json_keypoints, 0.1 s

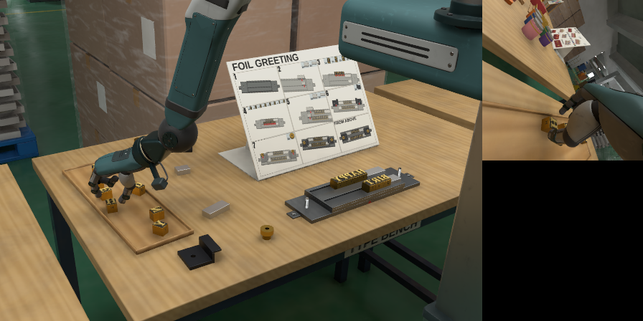R 567 402 893, 37 2 -93, 56 79 24, 22, tips 15 22 125, 16 73 126, 6 44 74. Base. Camera -409 705 1450, 76 -49 -43, -54 -84 1
{"arm": {"points": [522.5, 399.0, 1004.6, 555.2, 385.5, 888.1, 578.4, 418.4, 898.2], "thumb": [14.8, 21.6, 124.6], "index": [15.5, 72.9, 125.8], "middle": [6.2, 43.5, 74.0]}, "base": [0.0, 0.0, 0.000]}

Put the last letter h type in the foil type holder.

{"arm": {"points": [545.1, 373.9, 1009.4, 550.4, 389.4, 888.7, 584.5, 410.7, 900.2], "thumb": [14.9, 21.4, 124.6], "index": [15.4, 73.0, 125.8], "middle": [6.1, 43.5, 74.2]}, "base": [-0.1, 0.0, -0.001]}
